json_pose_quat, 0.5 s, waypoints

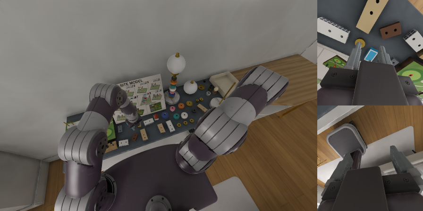R 140 -388 140, 0 -1 -100, -26 -97 1, 94. L 402 5 66, 1 -1 -100, -35 93 -1, 42. Base. Camera 8 -24 874, 52 -19 -83, -34 -94 0
{"right": {"position": [0.140, -0.388, 0.140], "rotation": [0.004, 0.992, -0.129, 0.000], "gripper": 0.094}, "left": {"position": [0.402, 0.005, 0.066], "rotation": [0.003, -0.180, 0.984, -0.004], "gripper": 0.042}, "base": [0.000, 0.000, 0.000]}

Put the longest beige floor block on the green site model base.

{"right": {"position": [0.140, -0.389, 0.140]}, "left": {"rotation": [0.003, -0.180, 0.984, -0.003]}, "base": [-0.001, -0.115, 0.001]}
